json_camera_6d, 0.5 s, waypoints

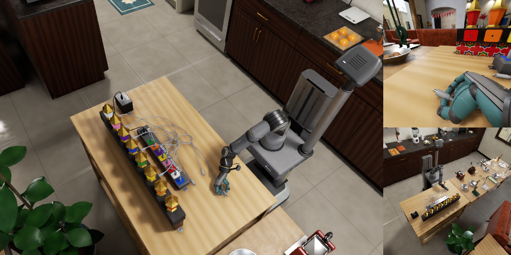R 171 347 1560, 35 90 25, -87 41 -28, 4, tips 14 27 91, 15 50 91, 6 37 62. Base. Camera 1444, 5 -60 -80
{"arm": {"position": [0.171, 0.347, 1.560], "rotation": [0.355, 0.123, -0.927, -0.868, 0.411, -0.278], "gripper": 0.004, "thumb": [0.014, 0.027, 0.091], "index": [0.015, 0.050, 0.091], "middle": [0.006, 0.037, 0.062]}, "base": [0.000, 0.000, 0.000]}

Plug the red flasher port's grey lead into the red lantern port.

{"arm": {"position": [0.172, 0.347, 1.561], "rotation": [0.354, 0.124, -0.927, -0.868, 0.413, -0.276], "gripper": 0.000, "thumb": [0.015, 0.032, 0.087], "index": [0.017, 0.044, 0.089], "middle": [0.006, 0.037, 0.058]}, "base": [0.000, 0.000, 0.000]}
